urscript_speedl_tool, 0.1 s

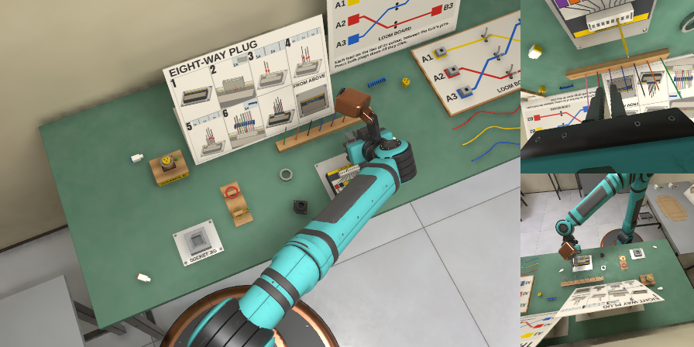R 239 1279 617, -27 72 64, -92 1 -39, 12. Camera 1392, 0 93 37, 100 0 0

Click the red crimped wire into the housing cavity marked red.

speedl(in_tool([-0.068, -0.066, 0.113, 0.12, -0.07, 0.00]), a=5)
rq_move(227)
